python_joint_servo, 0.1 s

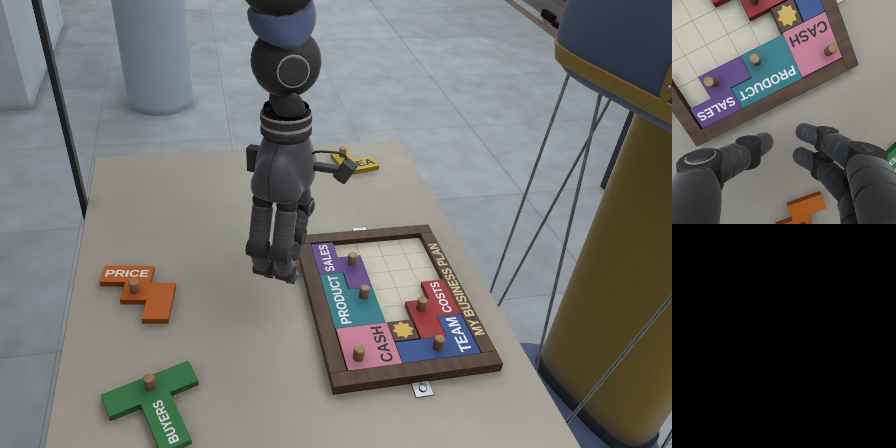R joints 90 30 -105 109 -71 -5 124, 690 -51 90, 3 9 -100, 71 70 8, 23, tips 0 -24 177, 15 23 178, -15 22 178. Torso joints 776. Camera 945 508 620, -40 -69 -61, -88 46 6
arm.servo_j([1.576, 0.517, -1.828, 1.907, -1.239, -0.092, 2.161])
arm.gripper.move(0.023)
arm.move_thumb(0.000, -0.024, 0.177)
arm.move_index(0.015, 0.023, 0.178)
arm.move_middle(-0.015, 0.022, 0.178)
torso.move(0.776)

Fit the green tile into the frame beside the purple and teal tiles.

arm.servo_j([1.585, 0.442, -1.841, 1.737, -1.234, -0.040, 2.005])
arm.move_thumb(0.000, -0.023, 0.176)
arm.move_index(0.015, 0.024, 0.178)
torso.move(0.780)
